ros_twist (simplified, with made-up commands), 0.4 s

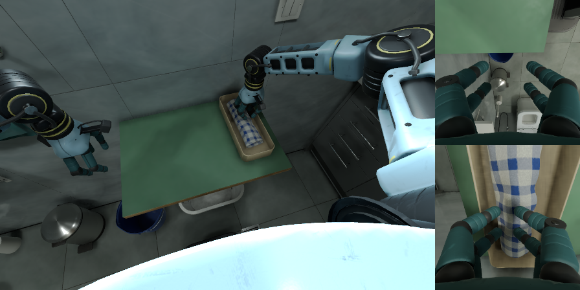R 548 -258 907, 0 1 -100, -2 100 1, 18, tips 19 -17 131, 19 17 131, -19 17 131, -19 -16 131. L 416 230 1022, 1 0 -100, -100 0 -1, 52, tips 19 34 131, 19 -34 131, -19 -34 131, -19 34 131. Base. Camera 118 -17 1457, 50 -14 -86, -27 -96 0

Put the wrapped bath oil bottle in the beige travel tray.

right_twist: {linear: {x: 0.000, y: 0.038, z: 0.044}, angular: {x: 0.00, y: 0.00, z: 0.00}}
right_gripper: {position: 0.018}
right_thumb: {thumb_x: 0.000, thumb_y: 0.000, thumb_z: 0.000}
right_index: {index_x: 0.000, index_y: 0.000, index_z: 0.000}
right_middle: {middle_x: 0.000, middle_y: 0.000, middle_z: 0.000}
right_ring: {ring_x: 0.000, ring_y: 0.000, ring_z: 0.000}
left_twist: {linear: {x: 0.001, y: -0.001, z: 0.000}, angular: {x: 0.00, y: 0.00, z: 0.00}}
left_gripper: {position: 0.052}
left_thumb: {thumb_x: 0.000, thumb_y: 0.000, thumb_z: 0.000}
left_index: {index_x: 0.000, index_y: 0.000, index_z: 0.000}
left_middle: {middle_x: 0.000, middle_y: 0.000, middle_z: 0.000}
left_ring: {ring_x: 0.000, ring_y: 0.000, ring_z: 0.000}
cmd_vel: {linear: {x: 0.000, y: 0.000}, angular: {z: 0.000}}
